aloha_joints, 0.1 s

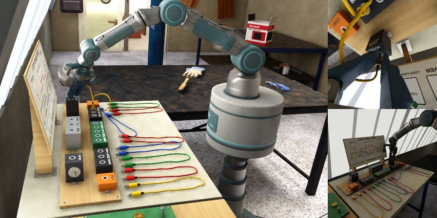R joints -1 58 65 -25 37 60, 825 -46 115, 37 -25 -90, 65 75 6, 11. Torso joints 250. Base. Camera 630 1396 655, -15 -91 -38, -99 13 7
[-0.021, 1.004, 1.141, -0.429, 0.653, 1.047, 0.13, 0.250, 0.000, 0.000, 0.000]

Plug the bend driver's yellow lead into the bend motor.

[-0.021, 1.009, 1.140, -0.427, 0.652, 1.046, 0.00, 0.250, 0.000, 0.000, 0.000]
